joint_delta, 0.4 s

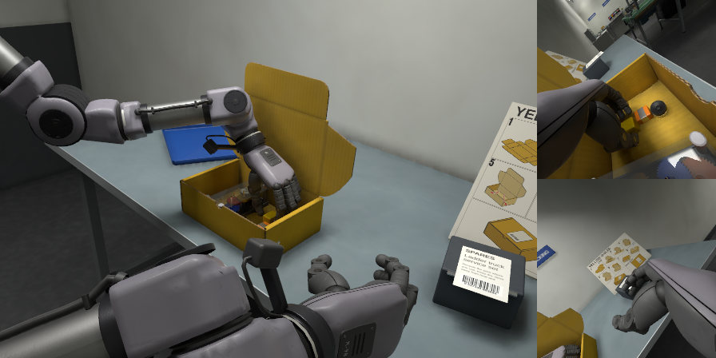R joints 18 20 93 69 -49 36, 638 -232 1014, 26 93 -27, 96 -27 -3, 47, tips 15 16 125, 23 78 125, 5 78 125, -14 78 122, -35 79 110. L joints 33 -1 65 32 -72 -54, 628 164 831, 4 -6 -100, -62 78 -7, 35, tips 15 -22 124, 23 -72 125, 5 -72 125, -13 -72 121, -34 -73 109. Torso joints 491. Base. Camera 465 -581 1317, 18 86 -47, 98 -19 4

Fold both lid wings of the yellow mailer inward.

R498500502499500501500t500499500i500500501m500500501r500500500l500500500 L481518663502374573499t500500500i500501500m500499500r500500500l500500500 B500500500
